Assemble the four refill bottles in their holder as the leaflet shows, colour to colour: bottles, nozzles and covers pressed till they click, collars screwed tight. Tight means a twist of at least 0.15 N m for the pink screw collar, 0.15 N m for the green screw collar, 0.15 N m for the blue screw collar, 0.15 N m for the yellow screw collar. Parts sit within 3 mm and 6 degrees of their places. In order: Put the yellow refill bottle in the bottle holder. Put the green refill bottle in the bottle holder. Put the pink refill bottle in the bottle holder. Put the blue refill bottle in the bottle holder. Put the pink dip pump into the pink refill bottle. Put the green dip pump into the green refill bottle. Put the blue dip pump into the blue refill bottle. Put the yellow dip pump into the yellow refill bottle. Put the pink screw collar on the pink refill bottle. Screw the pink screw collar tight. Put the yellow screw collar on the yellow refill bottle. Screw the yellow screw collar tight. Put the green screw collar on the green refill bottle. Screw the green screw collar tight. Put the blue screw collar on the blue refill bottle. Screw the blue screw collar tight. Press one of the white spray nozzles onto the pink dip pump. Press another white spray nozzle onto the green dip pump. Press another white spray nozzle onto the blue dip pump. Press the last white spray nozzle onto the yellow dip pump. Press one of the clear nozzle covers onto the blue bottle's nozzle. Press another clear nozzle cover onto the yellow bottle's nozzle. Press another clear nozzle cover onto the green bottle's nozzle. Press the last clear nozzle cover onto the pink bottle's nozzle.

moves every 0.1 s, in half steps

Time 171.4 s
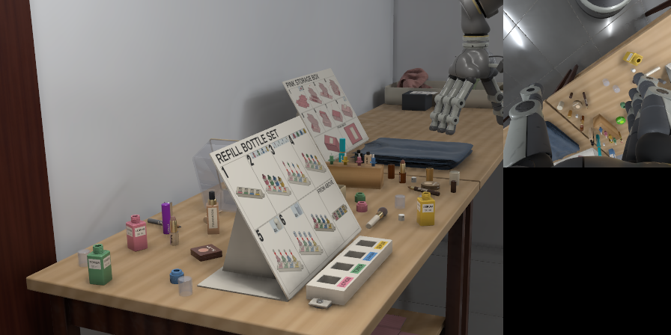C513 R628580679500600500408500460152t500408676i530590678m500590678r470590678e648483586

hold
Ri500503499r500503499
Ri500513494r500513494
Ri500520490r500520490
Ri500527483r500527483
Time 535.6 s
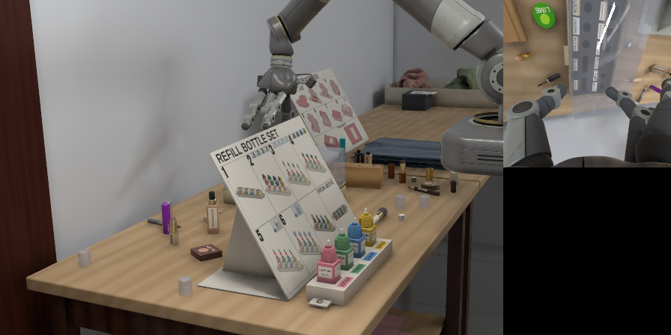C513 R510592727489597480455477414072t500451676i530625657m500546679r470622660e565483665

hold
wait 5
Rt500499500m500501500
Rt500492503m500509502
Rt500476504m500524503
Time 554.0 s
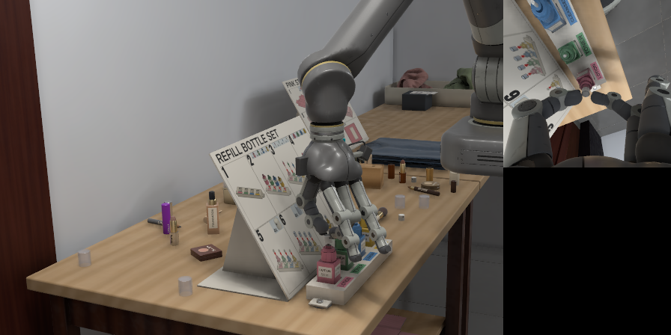C513 R528607556501600499554499416014t500480657i530613667m500516659r470610668e594472590

Rt500505501i500514488m500497501r500518487
hold
Rt500505500m500496500
Rt500499500m500495500
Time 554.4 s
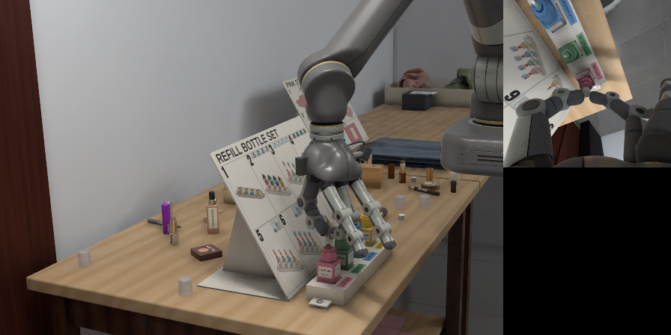C513 R528607556501600499554499416007t500483658i530624657m500514660r470624658e594472590

Rt500499500m500498500
Rt500506496i500497503m500489494r500498502
Rt500514491i500495505m500480486r500493506
Rt500520487i500493506m500472479
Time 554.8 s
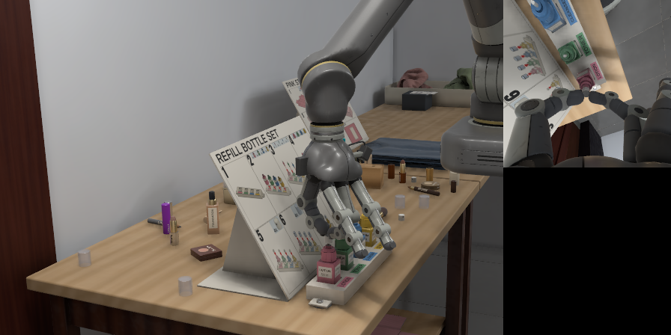C513 R528607556501600499554499416006t500483658i530622660m500512660r470620661e594472590

Ri500492506r500492506
Rt500521487i500492506m500471479r500492506
R500502500i500492506r500492506
R500506500i500492505m500470478r500492505
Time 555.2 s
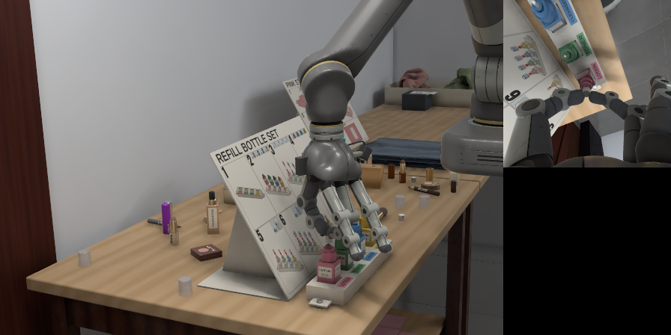C513 R528607556501600499554499416006t500483659i530611667m500513660r470611668e594472590

R500512500i500492505r500492505
R500516500i500492505r500493504
R502518499i500492505m500470479r500492504e498508488
R502522499i500493504
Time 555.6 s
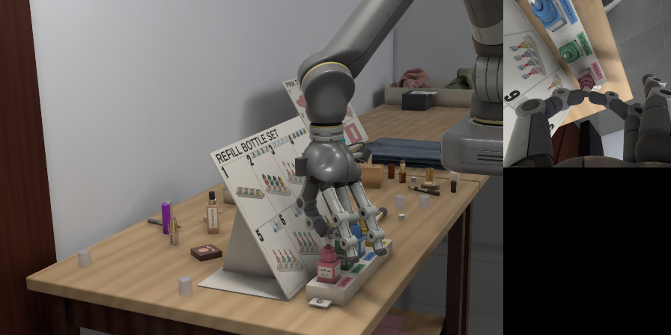C513 R528607556500600499553499416006t500483659i530602674m500512659r470601673e594473589

R502526499r500494503
R502530499r500494502
R502532499
R502532499i500498501m500471481
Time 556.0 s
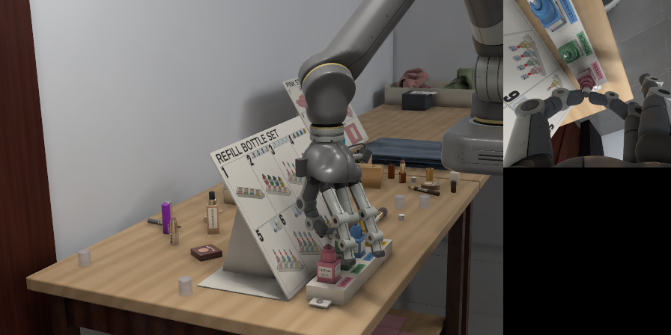C513 R528608556500600499553499415007t500482658i530599675m500512658r470594676e593473589

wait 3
Rt500523485i500499500m500468480
R502532499m500468479
Ri500499500
Ri500498500
R502534499
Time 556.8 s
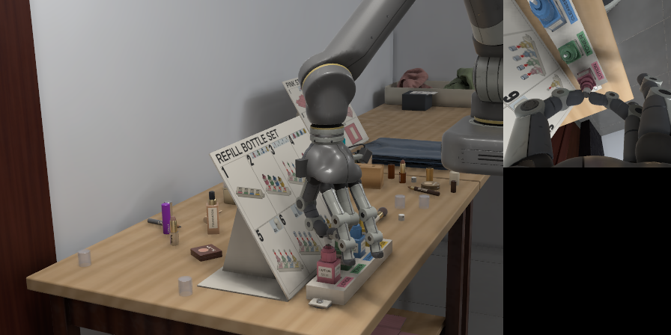C513 R528608556500600499553499415007t500482658i530595676m500513657r470594676e593473589

hold
hold
hold
hold
R502516499t500521488i500500501m500471484r500500501
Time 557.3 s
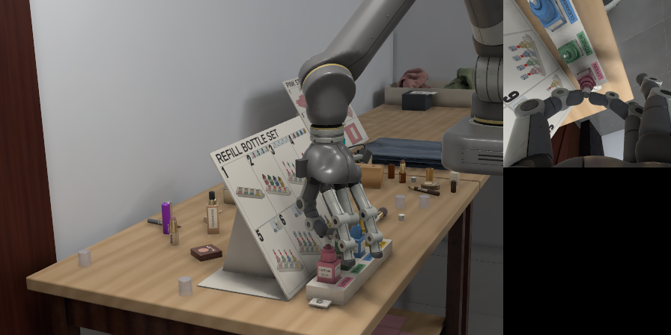C513 R528608556500600499553499415007t500482658i530594676m500512657r470594676e593473589

R502502499t500515492m500479490
R502498499t500505497i500499500m500492497r500499500
R503496500t500499499i500499500m500500498r500499500
Rt500497499i500500499m500502498r500500499
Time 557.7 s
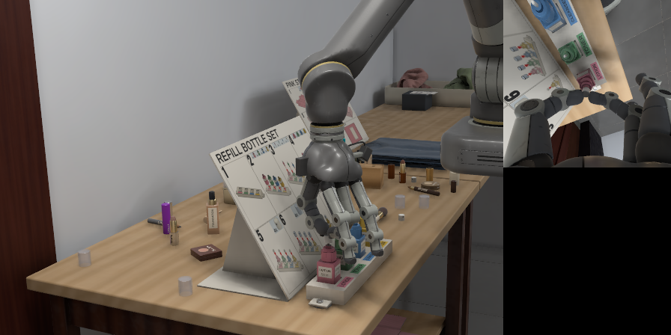C513 R528607556501600499554499416007t500482658i530593676m500512658r470593676e594473590

R500498500
Ri500504498m500503500r500504498
Ri500517491m500503502r500517491
Ri500519490m500503502r500519490
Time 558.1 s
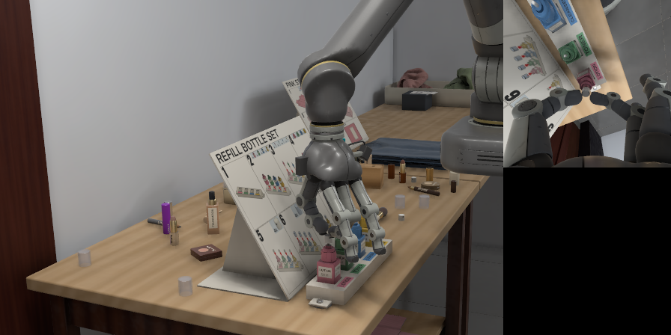C513 R528607556501600499554499416012t500480658i530604671m500515658r470604671e594472590

R500502500i500521487m500503502r500521487
Rt500505500i500517488m500498501r500517488
Rt500506500m500496501
Ri500506495r500506495
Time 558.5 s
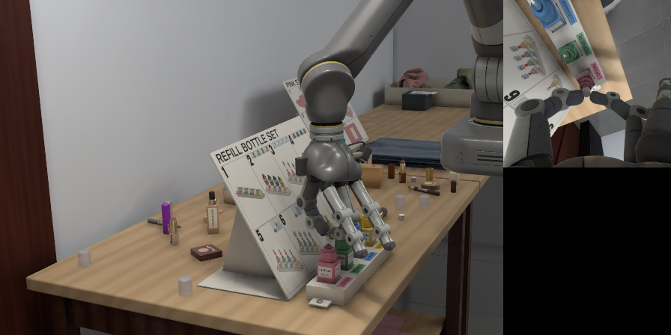C513 R528607556501600499554499416009t500483658i530623659m500515660r470622659e594472590

Rt500499500m500495500
Rt500502499i500500499m500495498
Rt500509494i500495504m500484490r500495505
Rt500517489i500493506m500475482r500493506
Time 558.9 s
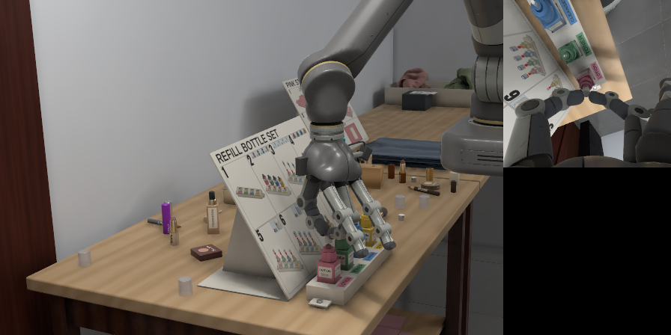C513 R528607556501600499554499416007t500483658i530622659m500513660r470622659e594472590

Rt500519488i500492506m500472479r500493506
Rt500520487i500492506m500471478r500492506
Ri500492506m500470479r500492506
R500502500i500492505r500492506
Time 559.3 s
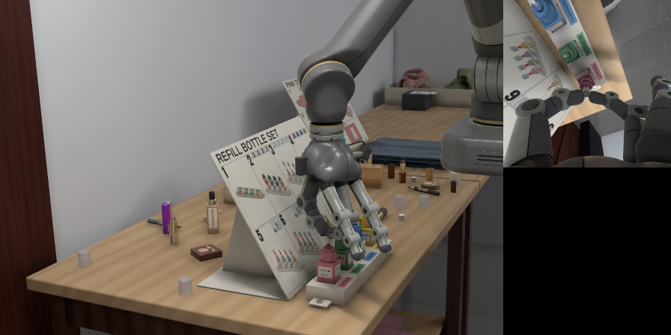C513 R528607556501600499554499416006t500483658i530612667m500513660r470613667e594472590

R500506500t500520486i500492505r500492505
R500510500i500492505r500492505
R501516502i500492505r500493504
R501518502i500492504r500493504
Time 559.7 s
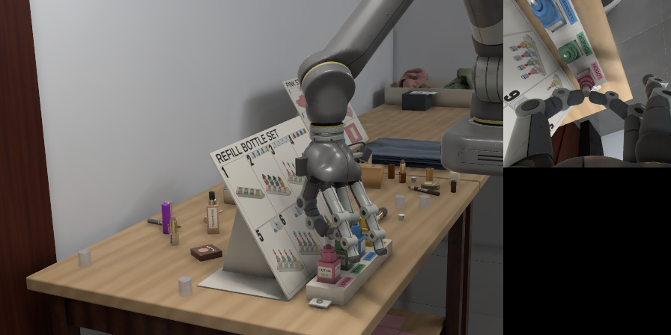C513 R528607556500600499554499416006t500483658i530602673m500513660r470604672e594473590

R500522500i500492504
R500526500
R501528502t500520487i500496502r500497501
R501532502
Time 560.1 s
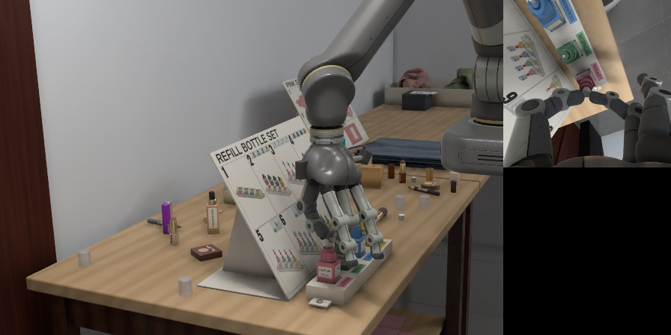C513 R528609556500600499554499416007t500483658i530595676m500513660r470598675e593473589

hold
Rr500497501
hold
hold
R501514502t500511494m500483491
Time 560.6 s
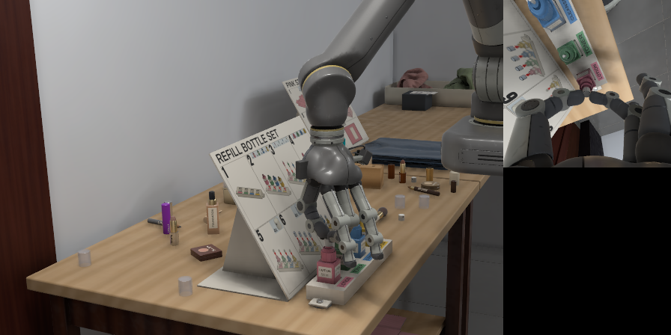C513 R528609556500600499554499416007t500483658i530595676m500513660r470595676e593473589

R501504502t500500499m500499500r500501499
R501504502t500498500m500501500
Rt500497500m500503500
Rt500496500m500504500r500501500
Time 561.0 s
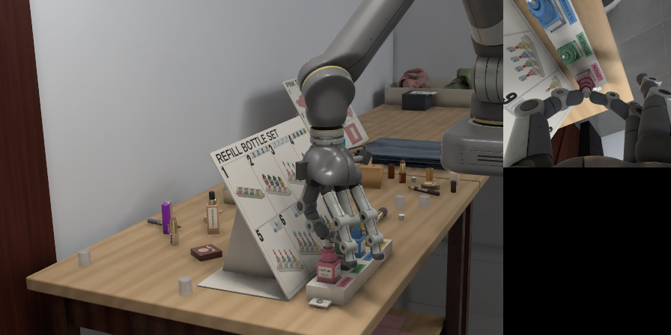C513 R528609556501600499554499416010t500481658i530595676m500515660r470596675e593473589

Rt500494500i500509496m500508500r500508496
R500500500t500496500i500519490m500506500r500514492
Ri500519489r500516490
Ri500514490r500514491
